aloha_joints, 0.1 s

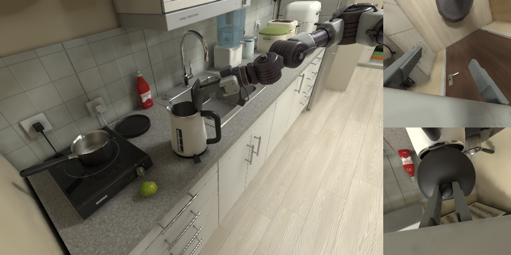R joints 30 90 -42 112 -10 -39 99, 583 -549 1183, 89 -29 -35, 30 95 -1, 23. L joints 160 5 -102 104 -58 66 -158, 308 -37 1400, 0 0 -100, 0 100 0, 104. Torso joints 847. Camera 625 64 1495, 0 -79 -61, -99 7 -9
[2.795, 0.088, -1.787, 1.817, -1.007, 1.145, -2.765, 1.00, 0.516, 1.567, -0.736, 1.953, -0.182, -0.674, 1.736, 0.22, 0.847]

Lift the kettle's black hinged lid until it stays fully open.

[2.796, 0.088, -1.785, 1.817, -1.007, 1.146, -2.763, 1.00, 0.512, 1.570, -0.741, 1.954, -0.175, -0.672, 1.738, 0.17, 0.847]
